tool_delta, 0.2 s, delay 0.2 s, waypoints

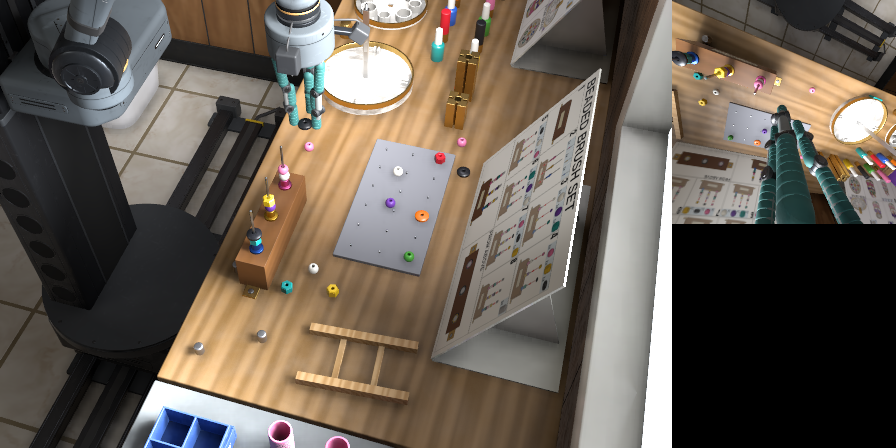R -67 937 971, 1 100 0, -71 1 70, 27. Base. Camera 1122, -2 78 62, 100 2 0

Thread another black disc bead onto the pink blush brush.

R552502498499501500496 B500499500
